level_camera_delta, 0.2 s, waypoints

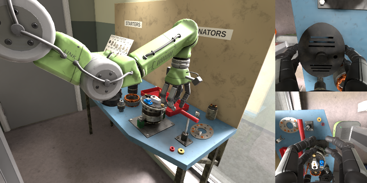R 152 300 524, 0 100 -1, -81 0 -58, 24, tips 19 -21 147, 18 19 146, -18 19 146, -18 -20 146. L -156 475 887, 0 100 1, 82 -1 58, 116, tips 18 67 147, 18 -65 147, -18 -65 147, -18 66 147. Base. Camera 500, 2 43 90, 100 -4 0

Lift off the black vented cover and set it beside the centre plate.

R480498550501500500501t500499500i500501500m500501500r500499500 L500500500500500500510t500508499i500492500m500491500r500508500 B500500500
